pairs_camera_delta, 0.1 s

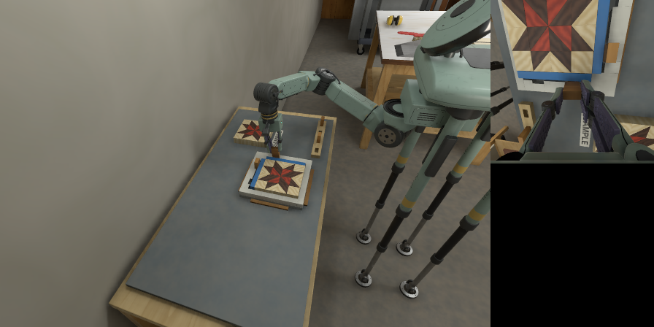R 124 -70 1074, 20 74 64, -93 -6 36, 29. Base. Camera 1647, -7 -73 -68

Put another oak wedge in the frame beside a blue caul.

position x=+0 y=+6 z=+6 rotation rx=-0.4 ry=+0.1 rz=+0.0 grip=-8 | base forward=+0 left=+0 turn_left=+0.0
